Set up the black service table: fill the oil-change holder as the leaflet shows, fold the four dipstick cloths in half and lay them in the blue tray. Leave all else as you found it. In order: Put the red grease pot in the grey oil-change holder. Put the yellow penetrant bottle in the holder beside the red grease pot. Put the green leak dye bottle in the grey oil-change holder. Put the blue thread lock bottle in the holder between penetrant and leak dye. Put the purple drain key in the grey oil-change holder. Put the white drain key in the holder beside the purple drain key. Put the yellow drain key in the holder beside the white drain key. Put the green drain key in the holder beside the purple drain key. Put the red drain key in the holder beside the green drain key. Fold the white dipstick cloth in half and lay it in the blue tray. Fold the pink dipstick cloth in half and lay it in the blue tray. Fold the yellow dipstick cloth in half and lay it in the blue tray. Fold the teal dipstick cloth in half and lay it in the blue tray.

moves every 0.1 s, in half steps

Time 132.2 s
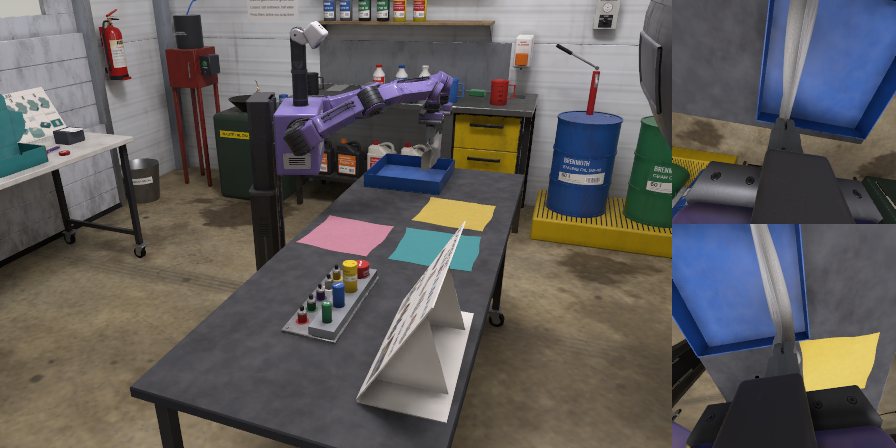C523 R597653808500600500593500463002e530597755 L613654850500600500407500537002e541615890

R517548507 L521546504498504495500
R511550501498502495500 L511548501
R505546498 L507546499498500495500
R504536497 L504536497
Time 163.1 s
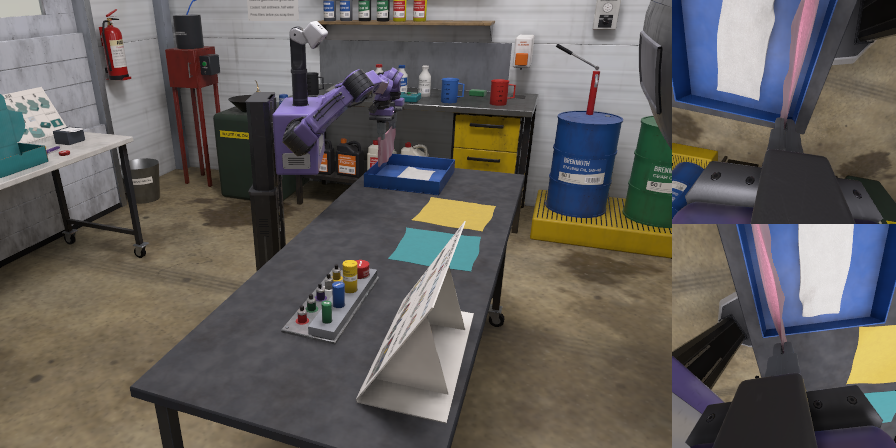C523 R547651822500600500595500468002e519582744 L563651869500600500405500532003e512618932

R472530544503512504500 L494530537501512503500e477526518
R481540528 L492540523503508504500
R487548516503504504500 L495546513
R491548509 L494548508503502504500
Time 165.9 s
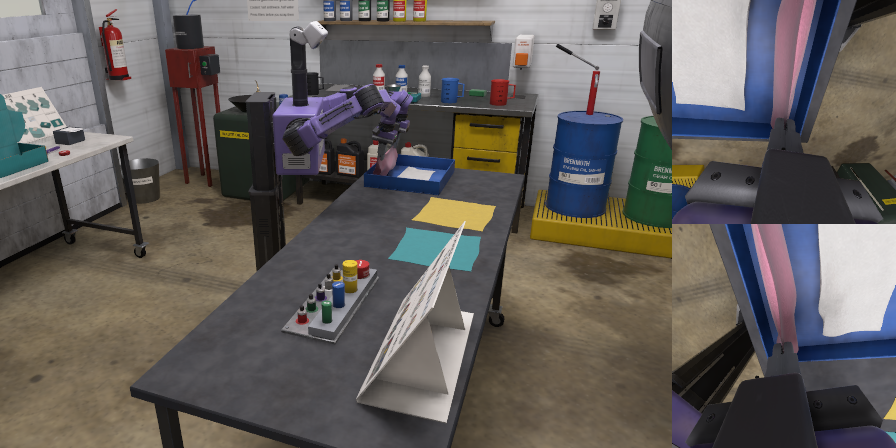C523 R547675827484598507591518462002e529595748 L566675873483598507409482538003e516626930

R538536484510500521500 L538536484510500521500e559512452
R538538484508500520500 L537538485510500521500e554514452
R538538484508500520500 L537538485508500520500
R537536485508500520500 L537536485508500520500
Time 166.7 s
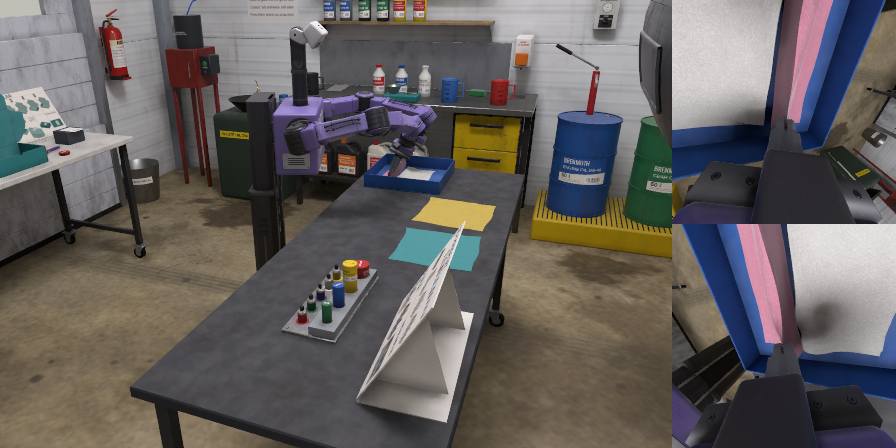C523 R560686822461591517584542466002e536613745 L578686868460590516417457535003e533629912

R538524484510500523500e511556513 L537522485510500521500
R534522486509500522500 L534522486511500522500
R532524487509500522500 L532524487510500523500e540498410
R526522489508500520500 L526524489510500521500e534500414
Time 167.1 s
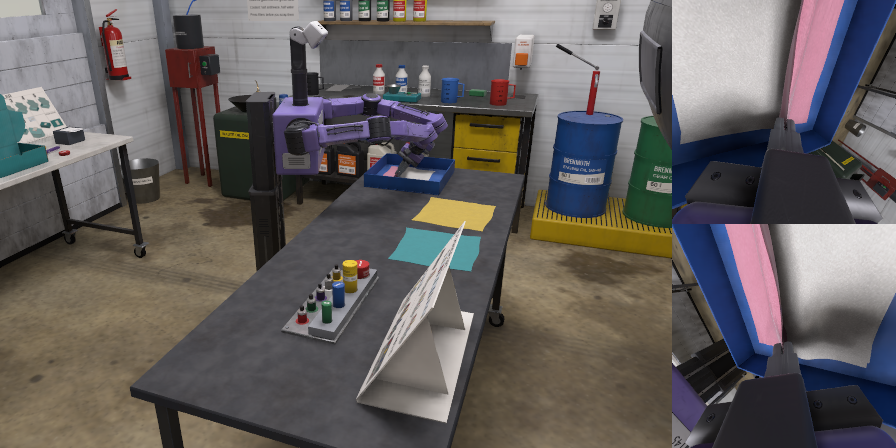C523 R565689820451585521578553468002e537622747 L583690866450584521422446532003e540629898

R521522490507500517500 L522520491507500517500e525500421
R514516494505500512500 L515514492505500512500e517502441
R508510497504500509500 L509508496e512500459
R505506498 L505504498
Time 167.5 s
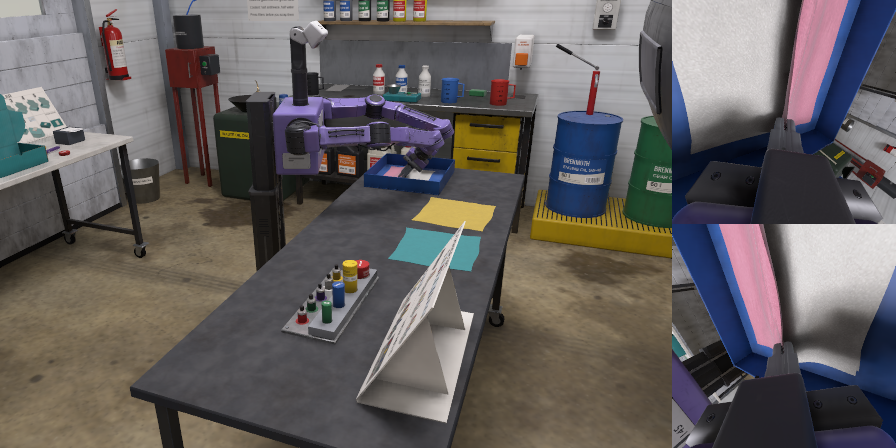C523 R568692818443579524573561470002e538628751 L586693864443579523427438530003e544630887

L503502499
hold
hold
hold
R501498498498500499500 L501500498502500501500
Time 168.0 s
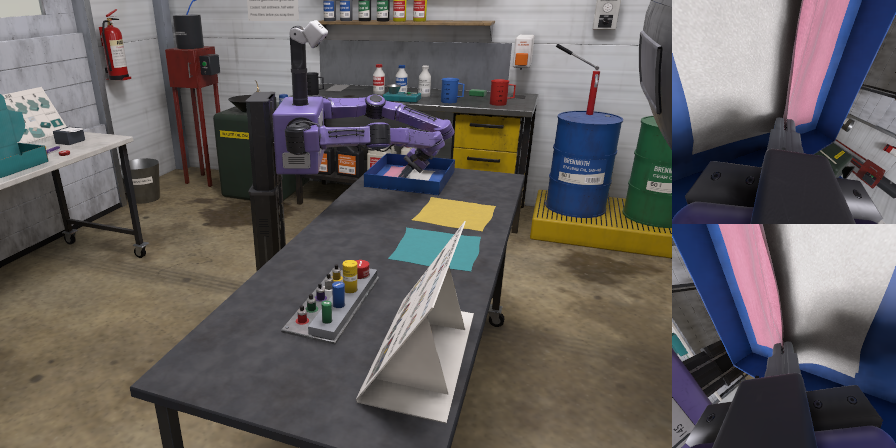C523 R568693818443579524573562470002e538628752 L587693864443579523427438530003e544630886

R504496497 L503498499
R506496497499500502500 L508498497501500503500
R512496495 L512498495
R514498494 L514498494501500503500e506498463
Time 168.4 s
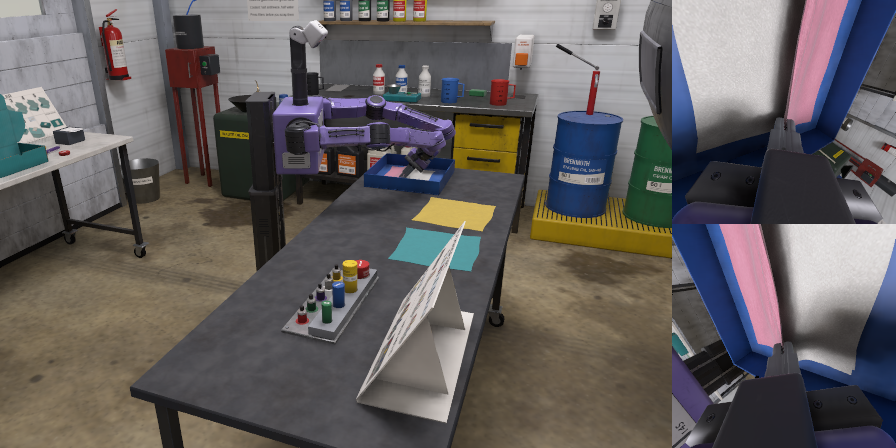C523 R569692818443578524572562470002e538629752 L588693864442578524428437530003e544630883

R513498496e501506507 L513498493e504496462
R509498496e501504503 L511496497e503494468
R506498497499500502500 L508496497e502498479
Le501498485
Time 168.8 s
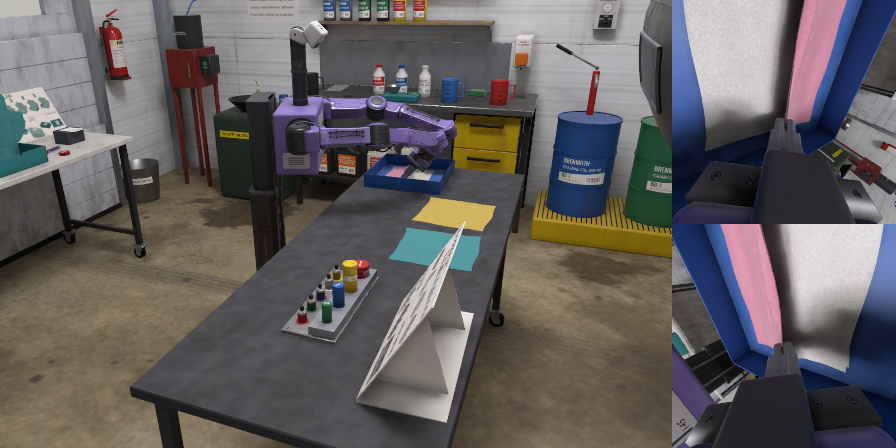C523 R571692817442578524572562470002e538630754 L590692863441578524428437529003e545629878

hold
R500500500 L500500500
hold
hold
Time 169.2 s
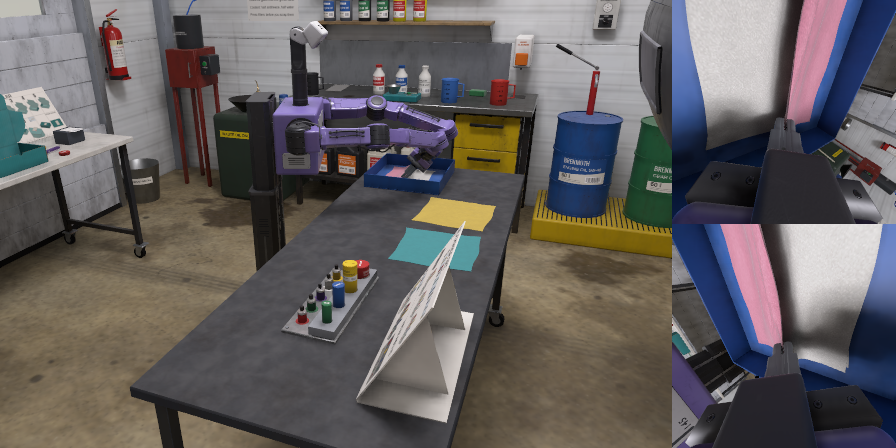C523 R571692817442578523572563470002e538630755 L590692863442578524428437529003e545629877

hold
hold
R500500500500500500521 L500500500500500500521
hold
hold
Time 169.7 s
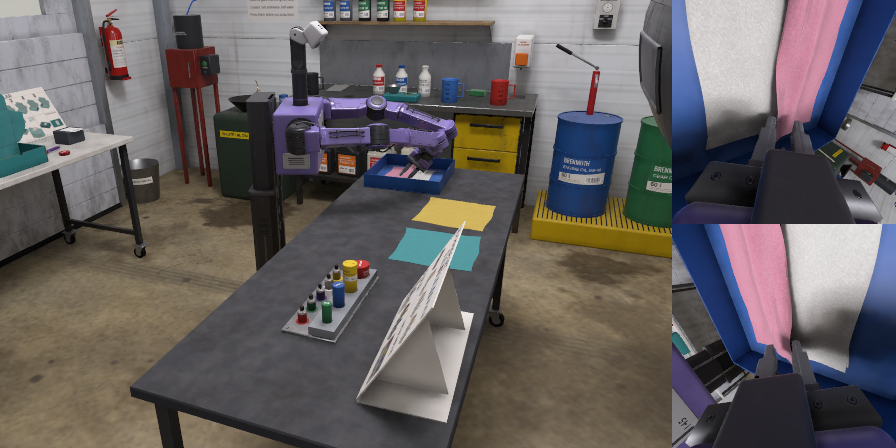C523 R571692817442578523572563470023e538630755 L590692863442578524428437529024e545629877

hold
R500498500501500498500 L500498500
R503494499502500496500 L503492499499500497500
R504484497500500491500 L505482498497500492500
R509472496496500487500 L509472496494500486500
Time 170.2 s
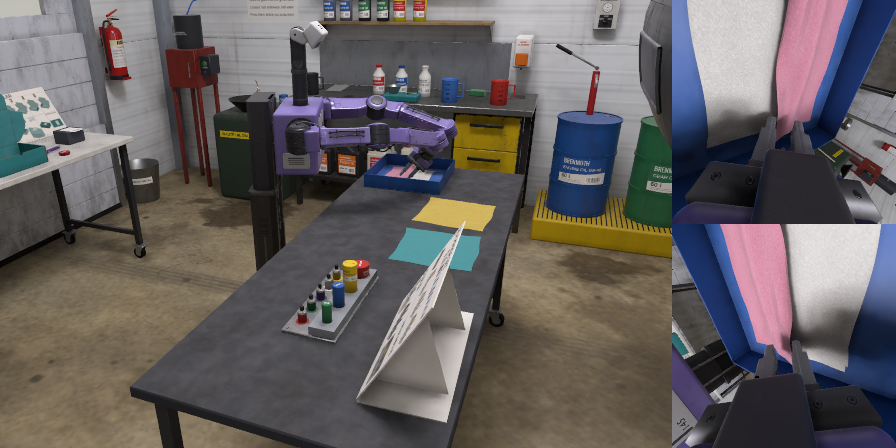C523 R571691817443579524573562470023e538629754 L590691863443578524427438530024e545628878

R509462496492500480504 L509464496492500480504
R509456496490500477500 L509456496490500477500
R506454497489500474505 L505454498489500474505
R504454497488500471500 L504454497488500471500
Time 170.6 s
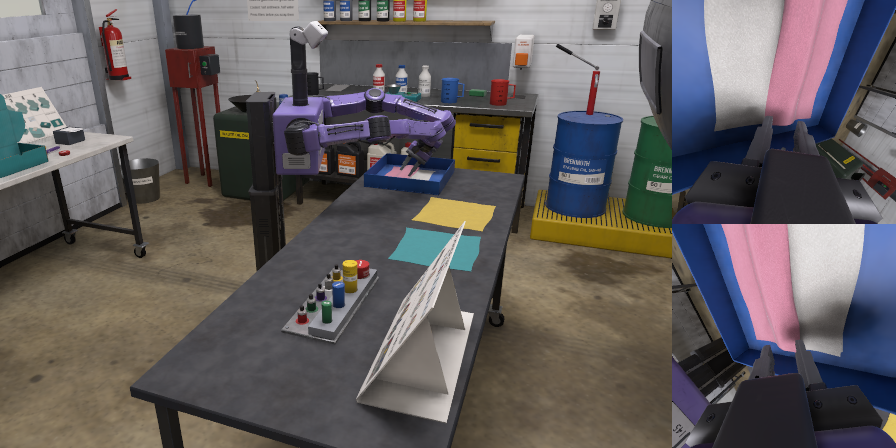C523 R573686816451585520579553468032e537621750 L592686862451585520422447532033e543621886

R503454499489500469505 L503454499487500468505
R501452498488500467500 L501452498486500466500
R500452500488500467505 L501452498486500466505
R500452500486500466500e481440488 L500452500486500466500
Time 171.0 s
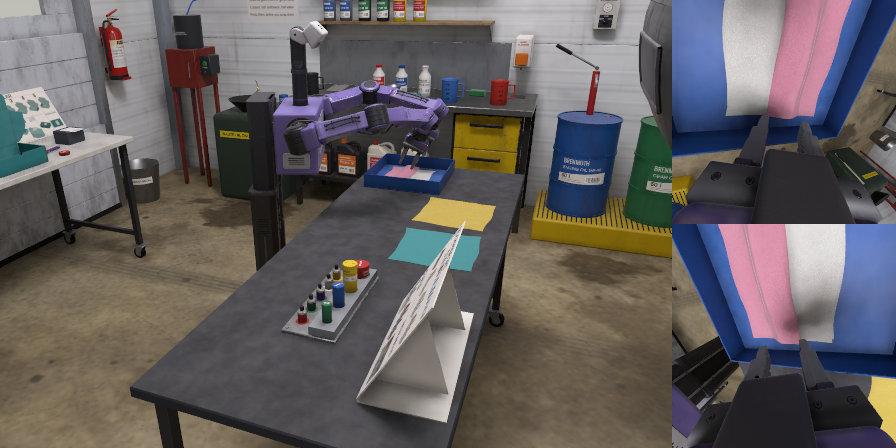C523 R573677816469594514587534464042e535610747 L592678862469594513413466536043e538615899

R500454500487500468504 L500454500487500468504
R500458500488500471500 L500458500488500471500
R500466500490500477500 L500464500490500477500
R498476499491500482500 L500474500491500482500
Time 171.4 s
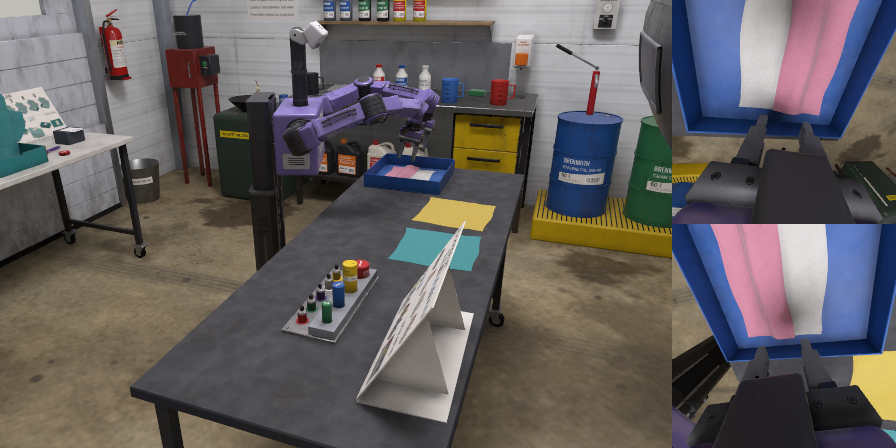C523 R573671816486599507591516462046e532601746 L592671862486599507409484538047e533612908

R500484500495500488500 L500484500
R500492500
hold
hold
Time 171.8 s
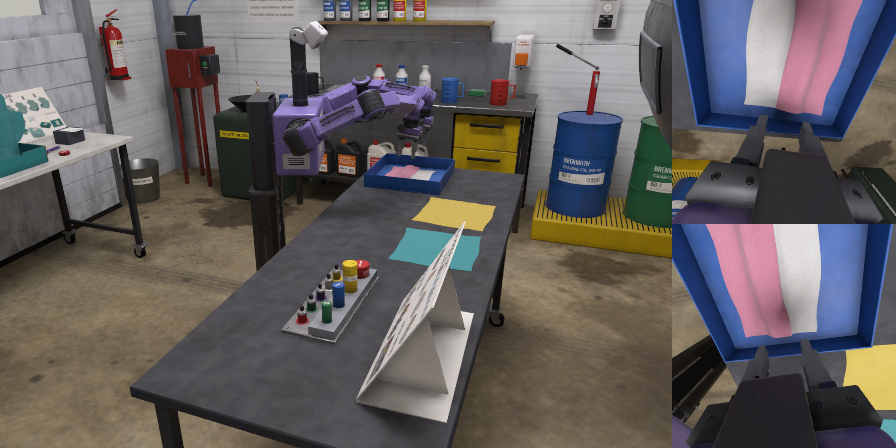C523 R573669816491599504592510462046e531599746 L592669862490599504408489538047e531611911

hold
hold
B500500498
B500500491
B500500481
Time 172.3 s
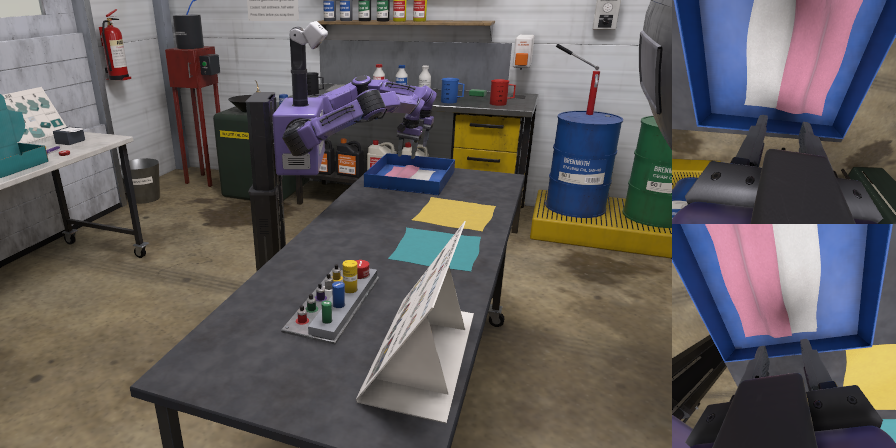C523 R573669816491599504592510462046e530599745 L592669862490599504408489538047e531611910

R499500497 L500500496 B500500470
R500500496 B500500460
B500500450
B500500442
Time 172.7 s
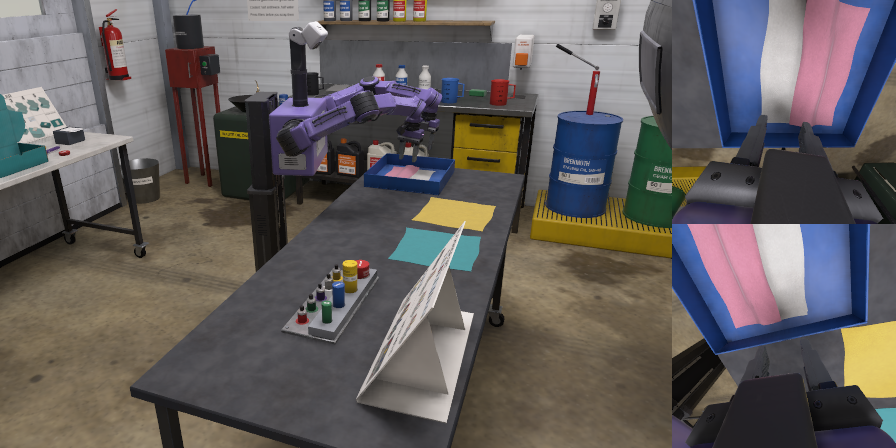C523 R573669802491599505587510452046e523598737 L597669846491599505413489548047e541611901

R499500497 B500500434
L499498497 B500500428
B500500422
R499498497 B500500418
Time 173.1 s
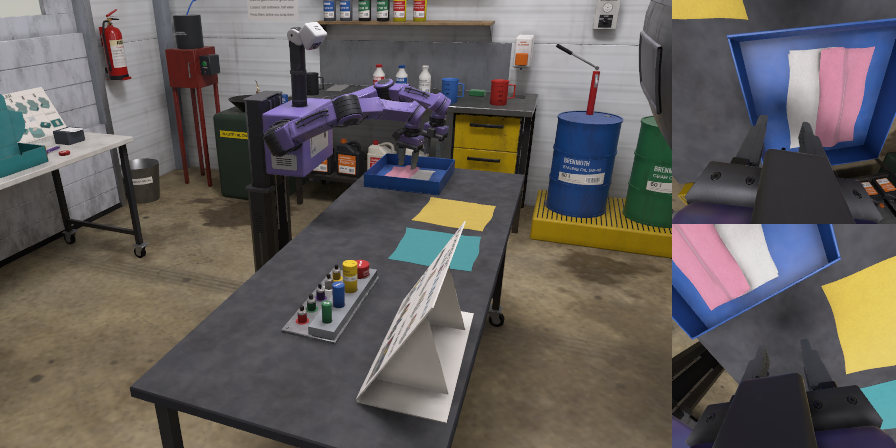C523 R569669778492599507576510436046e507598725 L601669817492599507424489564047e557611881

L499500497 B500500415
B500500413
R498500499 B500500412
B500500413
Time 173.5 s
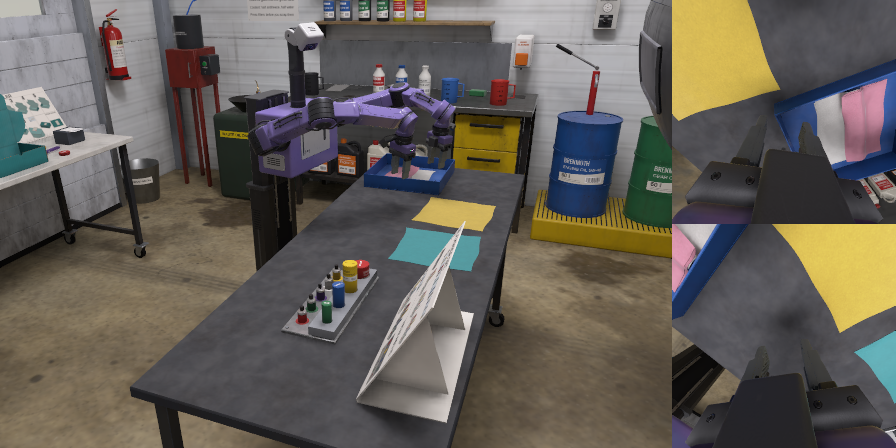C523 R558669751494599509559510420046e485598714 L598669780494599509442489580047e571611854

B500500415
B500500419
B500500423
B500500430
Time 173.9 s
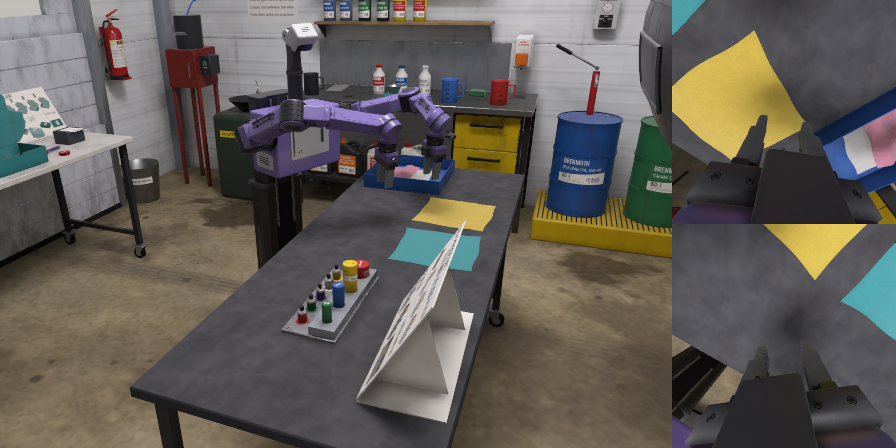C523 R541669728497599510539510408046e461598708 L587669747496599510462489592047e578611825

B500500436
L501498503 B500500444
R501498503 B500500453
B500500463
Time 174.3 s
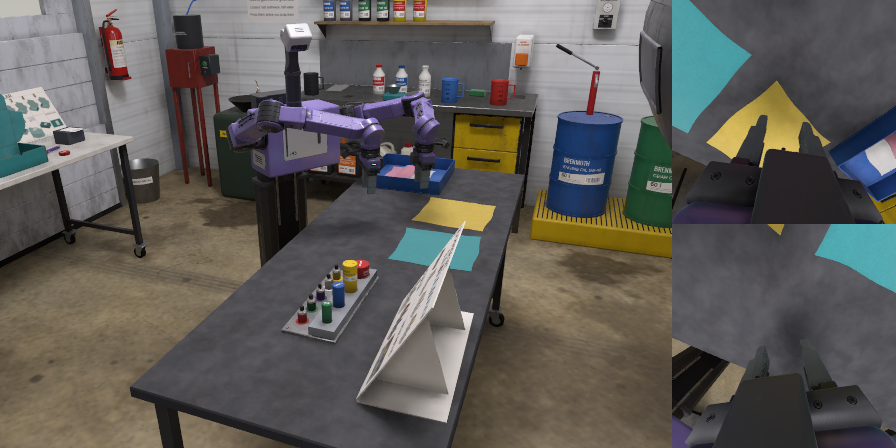C523 R528669716498599510525510404046e445598708 L576669728497599511476489596047e579611804

R503498504 L501500503 B500500473
R504500502 L503500504 B500500483
R504500502 B501500494
B507500509
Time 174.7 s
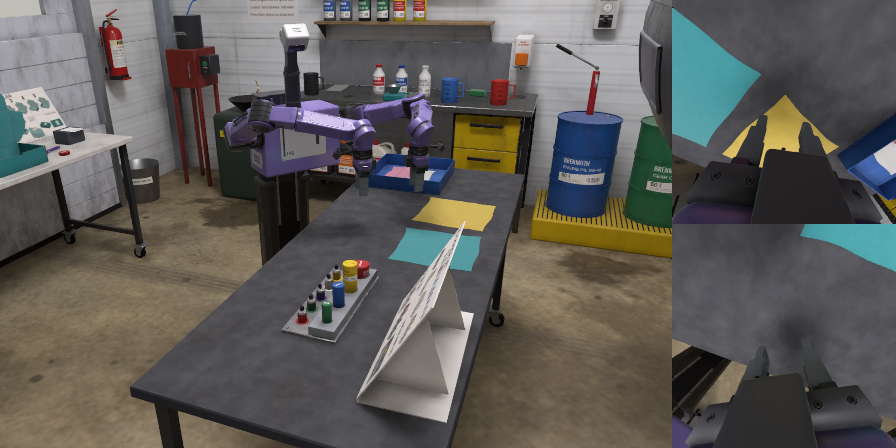C523 R521669711499599510518510402046e439598709 L570669720498599511482489598047e578611797

B516500526
R504502500 L504502500 B528501544
B537502558
L509506500 B544503568
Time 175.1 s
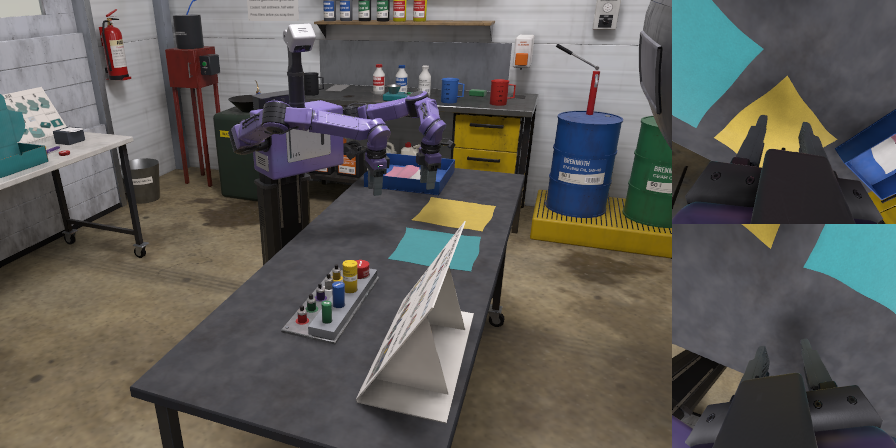C523 R536668711498599510528510405046e455598700 L584668725497599510472489595047e584611803

R504502500 Le503506504 B548503573
R501498503500498500500 B548503573
L499498502 B545503569
B539502561
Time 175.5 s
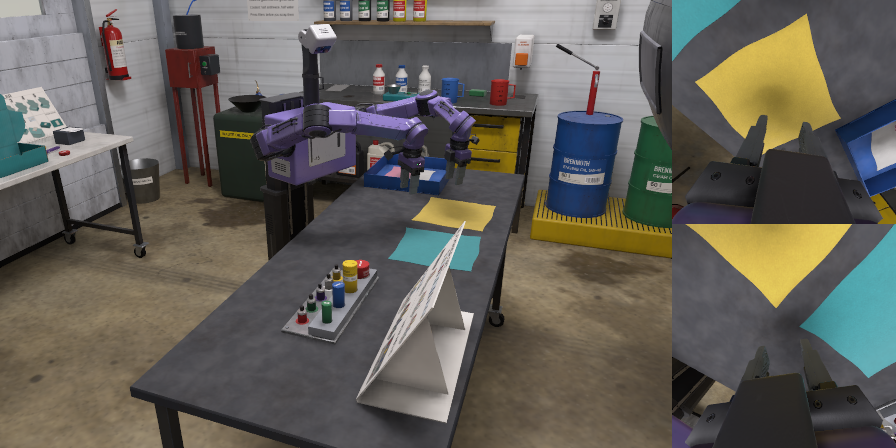C523 R566669714496599509547510412046e489598688 L611669738495599510453489588047e594612815

B532502547
B521501531
R496498500 L494496499 B509500514
R494498499500502500500 L493496496
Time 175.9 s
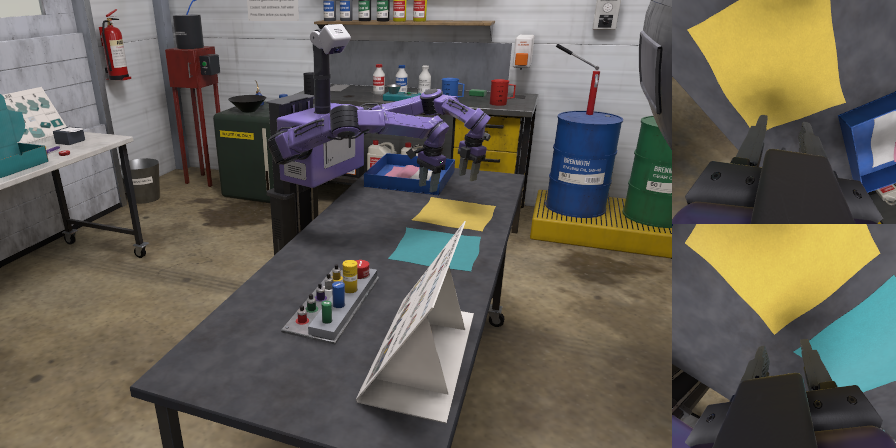C523 R581669718494599509556511418046e506598684 L622669746494599509445489583047e598612821

hold
hold
hold
hold
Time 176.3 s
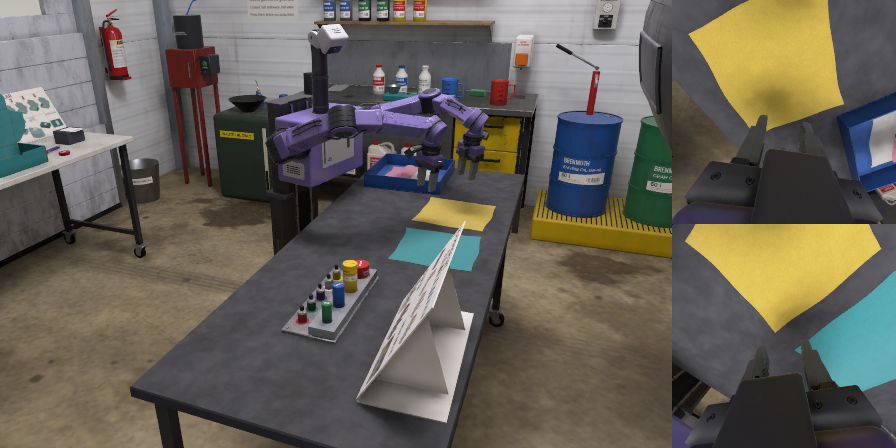C523 R579669718494599509555511417046e505598684 L621669746494599509445489583047e598612820

hold
hold
R503504499500496500503 L498504504498496499503
R511514497498490499505 L502514510498490499505
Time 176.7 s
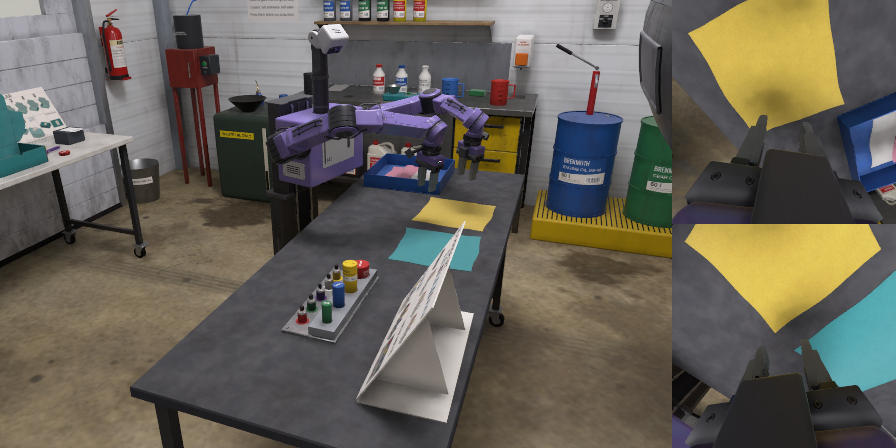C523 R580669718494599509555511417047e505599684 L621669746494599509445489583048e598612820

R526530493496480498500 L504530522496480498500
R537542490495470497500 L505542534495470497500
R546552490494462495500 L502550539494462495500
R550554490494458495505 L501554541494460495505
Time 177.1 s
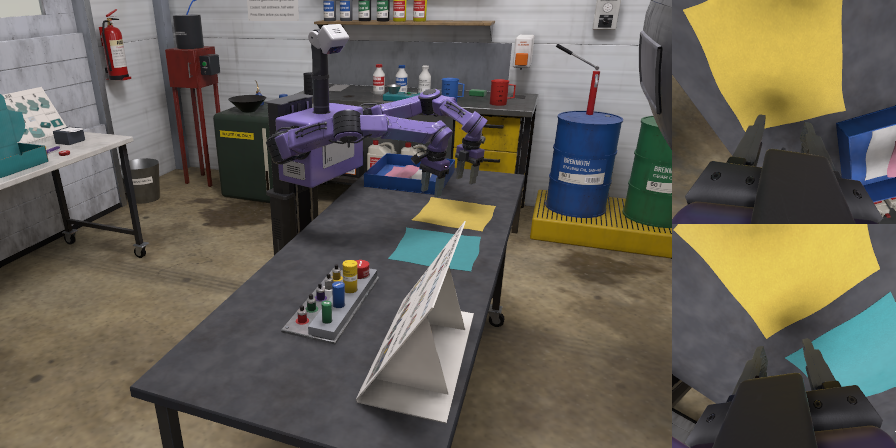C523 R585674717494600506566508426051e510604687 L622674750495600506434492574052e598614826

R552556491495458493500 L500556538494458495500
R552556491495460493500 L499556538494460495500
R551556493495462493500 L498556535497462494500e497522541
R549556496495464493503 L498554530497466494503e497524537
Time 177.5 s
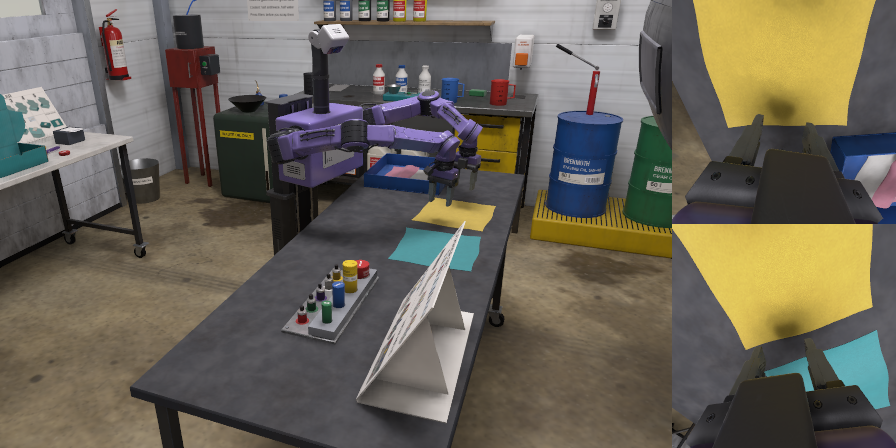C523 R592682716496600503580505440056e516613691 L622682756497600502420497560057e597617834

R542554497497470494500 L497554523498470495500
R532554499497478494500 L498552517497476496500
R522552498498486495500 L499552511
R512550499e510538507 L499550506498492499500
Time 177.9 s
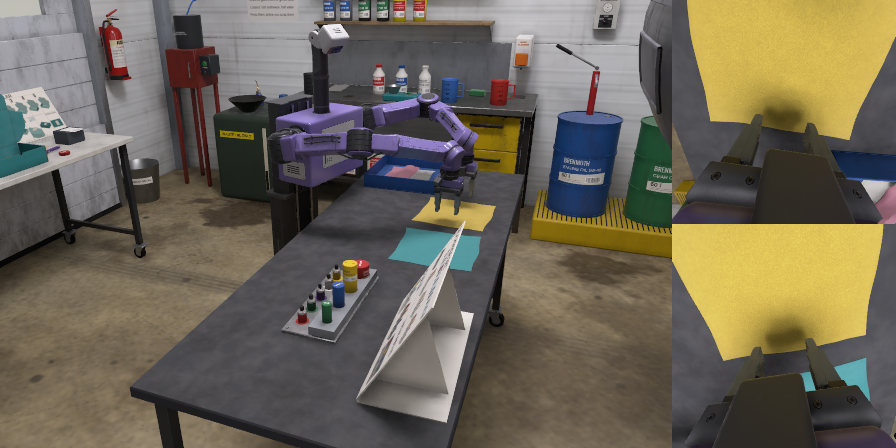C523 R599692715499600500589501455059e519620696 L622692760500600500411500545060e597620838

R505546498499496497500 L498548504
R504542500 L499542502
R503530499 L498530499
R500522500 L500520500
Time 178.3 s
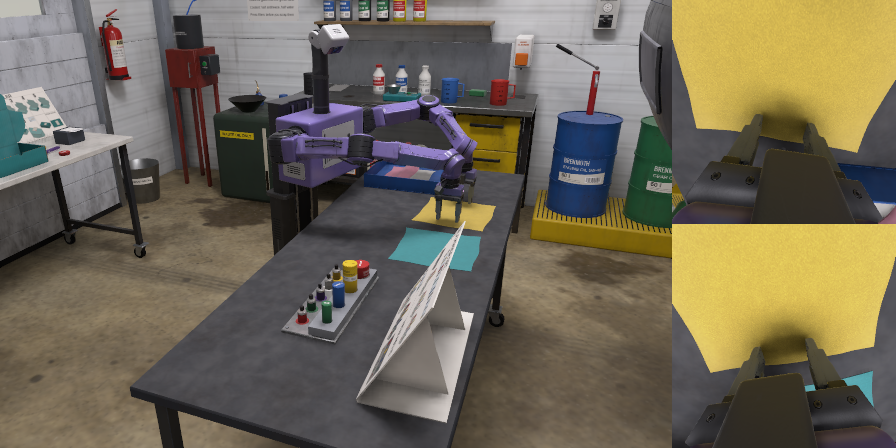C523 R600699715500600500590500456059e520625696 L621699760500600500410500544060e598622838

L500510500
hold
hold
R500500500
hold
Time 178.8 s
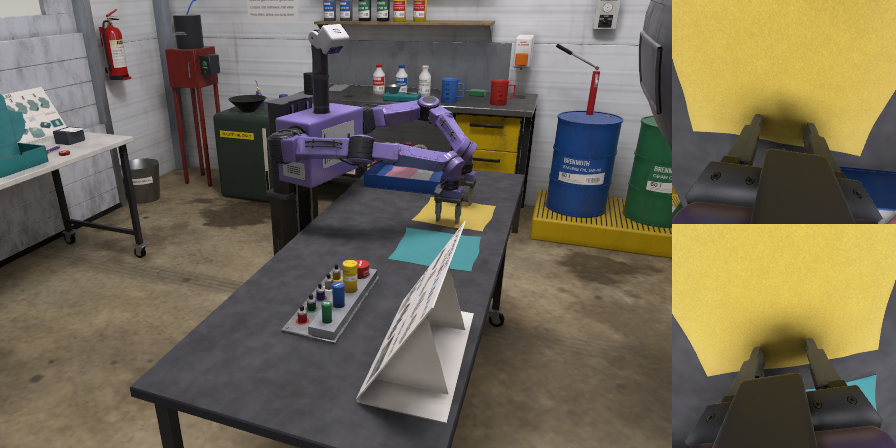C523 R600701715500600500590500456059e520626696 L622701760500600500410500544060e598623837

hold
R500502500 L498500499
R500504500 L498504499
R500506500 L498506499
R500506500 L500508500
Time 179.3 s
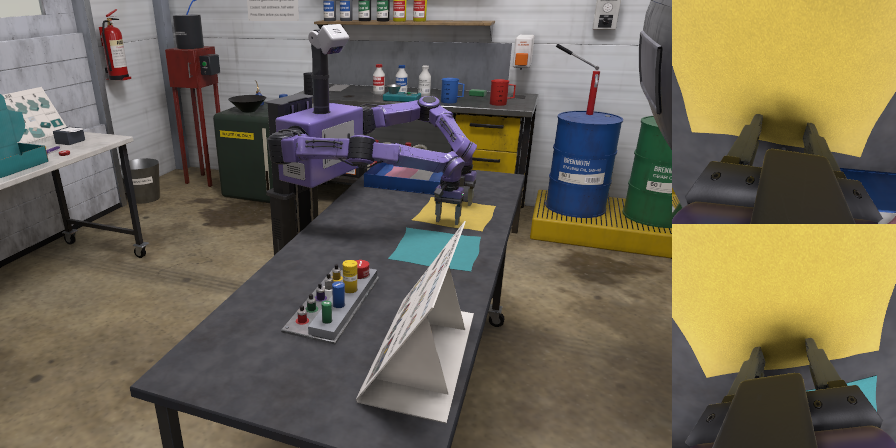C523 R600701715500600500590500456059e520626697 L621701760500600500410500544060e598623837

R500508500 L500508500
R498508499 L500508500
R500508500500500500490 L500508500500500500490
L500508500500500500490
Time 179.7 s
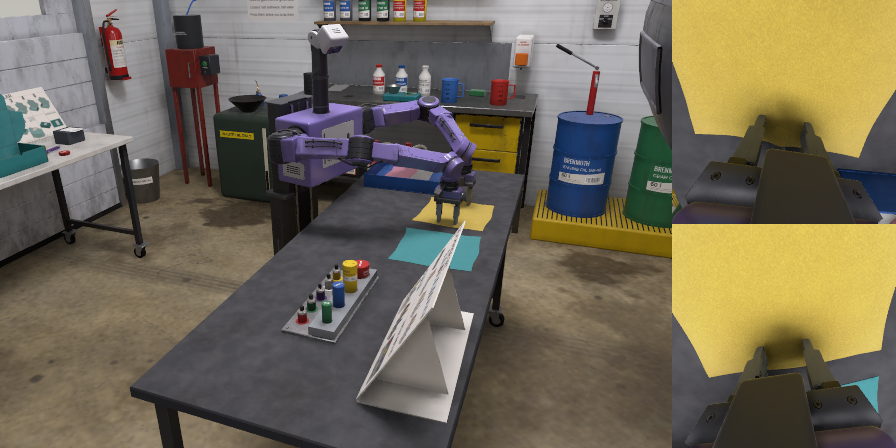C523 R599702715500600500590500456050e520626697 L621702760500600500410500544050e598623837

R503508499500500500503 L502506501500498500503
R504506497
R501506498500500500492 L503508499500500500497
R501508498500500500490
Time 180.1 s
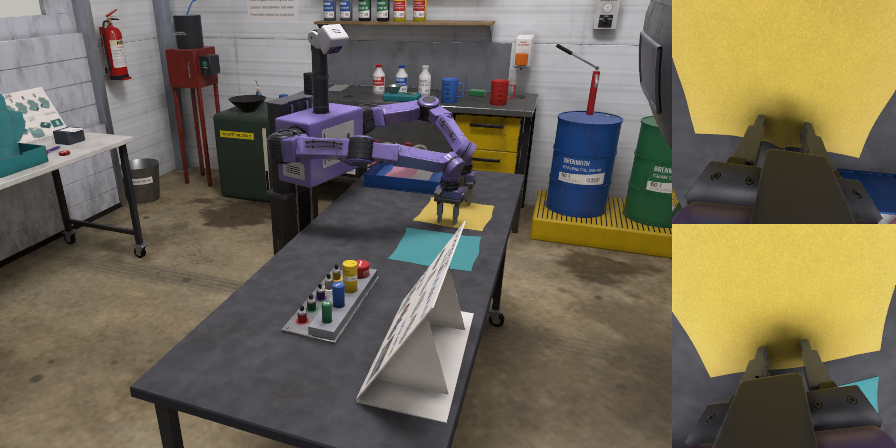C523 R599702715500600500590500456044e520627697 L621702760500600500410500543049e598623837

R501506498
R504506497500500500504 L503506499
R504506497500500500497 L503506499500500500490
L502506501500500500490
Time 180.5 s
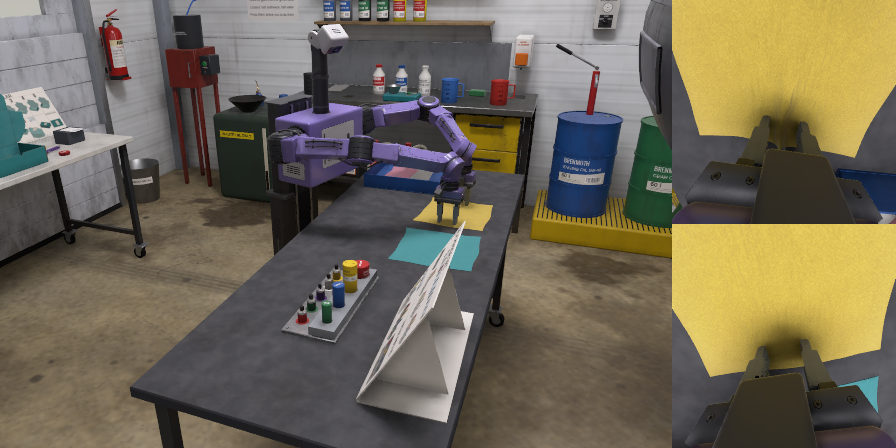C523 R600702715500600500590500456046e520627697 L621702760500600500410500544039e598623837

R501508498 L502506501500500500503
L502508501
R501506498501500498490 L502508501500500500491
R501506498501500498490 L500506500500500500490
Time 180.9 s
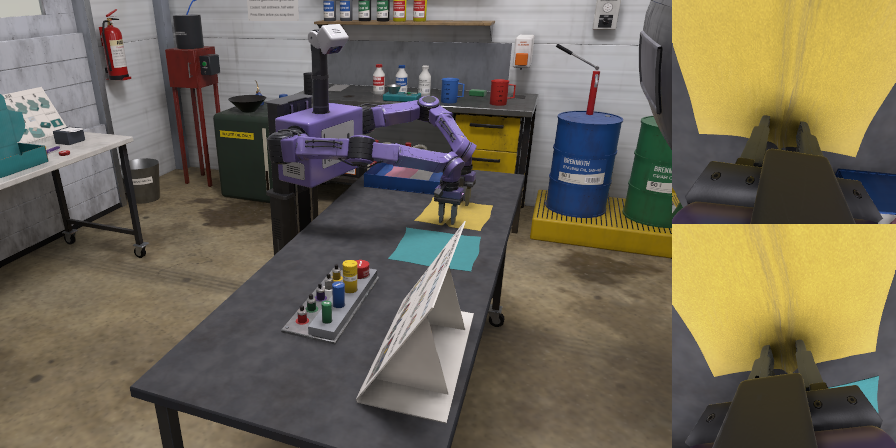C523 R599702715500600500590500456033e520626697 L621702760501600500410501544040e598623837

L502506501500500500494
R503502499500500500503 L503502499500500500504
hold
hold
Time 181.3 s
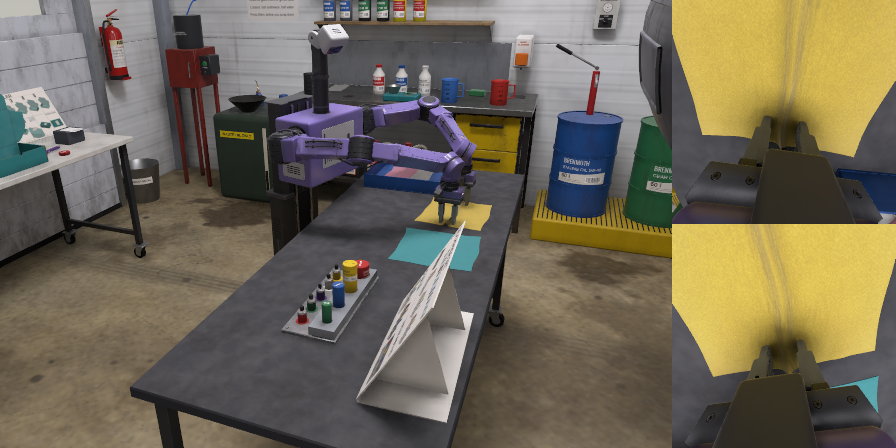C523 R600701715500600500590500456036e520626697 L621701760501600500410501544036e598623837

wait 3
L500504500
R500504500
R500506500 L500506500
hold
hold
R500506500500500500494 L500506500500500500494
hold
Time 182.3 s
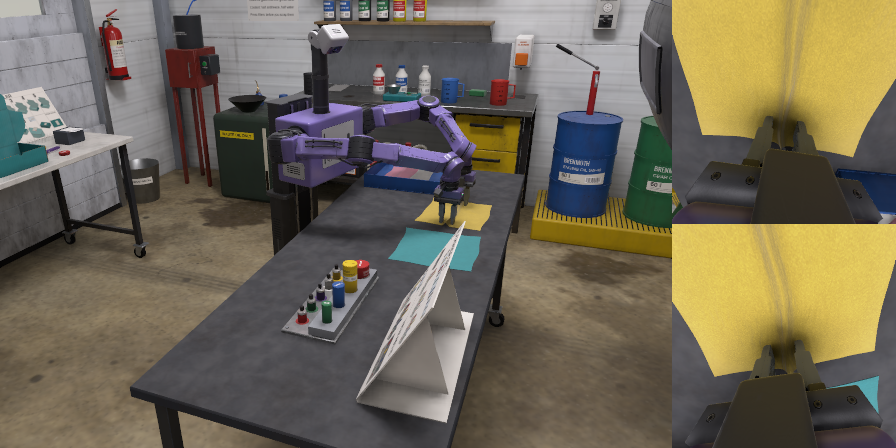C523 R599702715500600500590500456030e520626697 L621702760501600500410501544031e598623837

L503508499500500500497
R503508499 L503508499
R503508499500500500494 L503506499500500500495
L503506499500500500492
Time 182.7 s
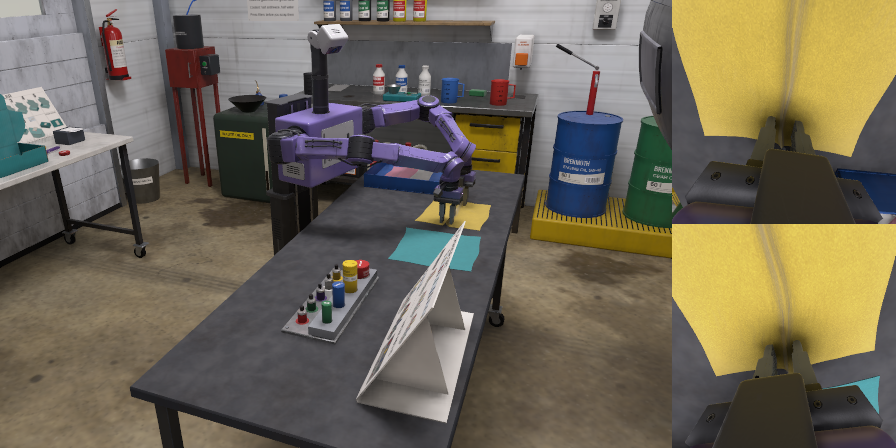C523 R599702715500600500590500456025e520626697 L621702760501600500410501544022e598623837

R504506497500500500497
L503508499
R504506497500500500495 L503508499500500500496
R504508497500500500492 L503508499500500500493
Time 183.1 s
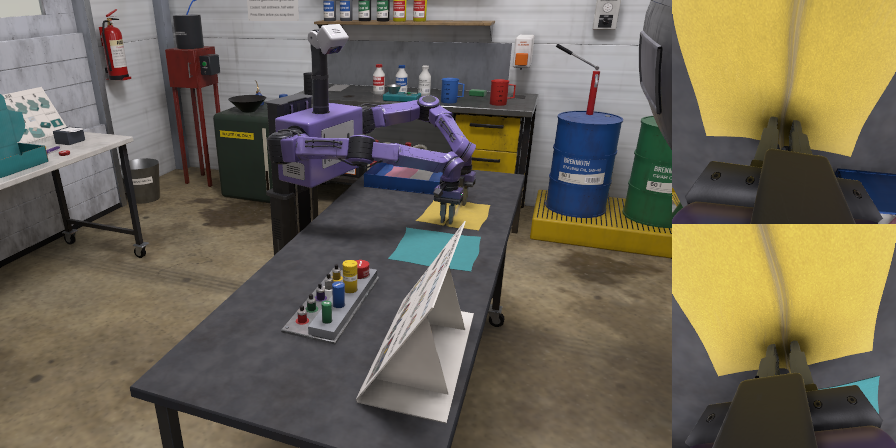C523 R599702715500600500590500456016e520626697 L621702760501600500410501544016e598623837

hold
L503506499
R504506497501500498496 L503506499499500502496
R504506497501500498494 L503508499499500502494
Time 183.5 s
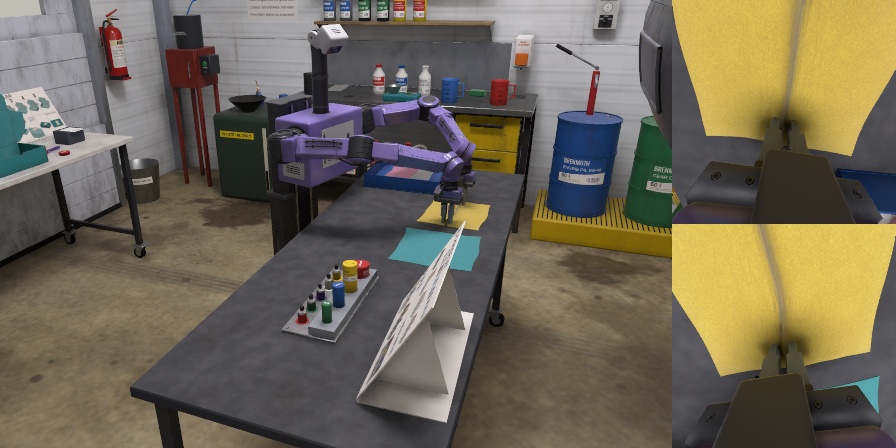C523 R599702715500600500590500456011e520626697 L621702760501600500410500544011e598623837

hold
R503508499500500500500
R504508497500500500489 L503508499500500500489
hold
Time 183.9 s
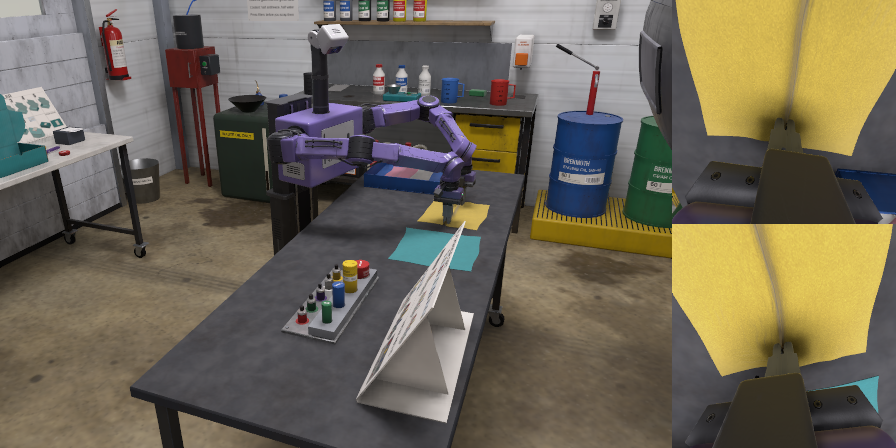C523 R599702715500600500590500456002e520626697 L621702760501600500410501544003e598623837

R501506498
L503506499
hold
R503508499
hold
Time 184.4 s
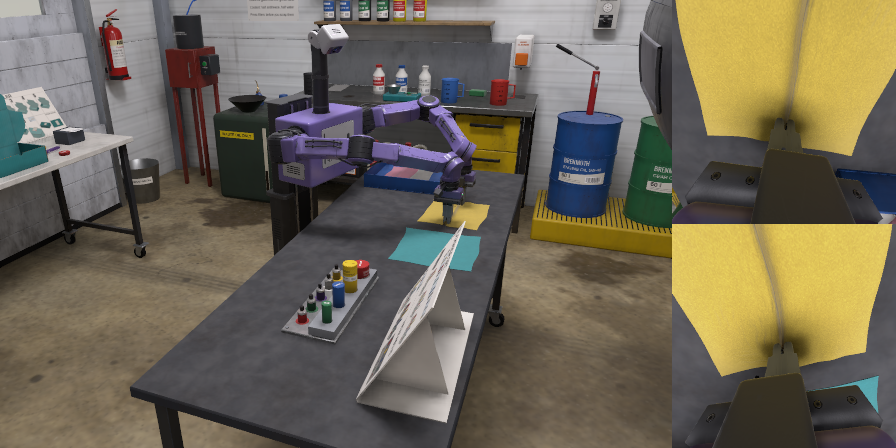C523 R600702715500600500590500456002e520626697 L621702760500600500410500544003e598623837

hold
hold
R501502498 L503502499
R501496498 L503496499500498500500
R501484498 L503482499
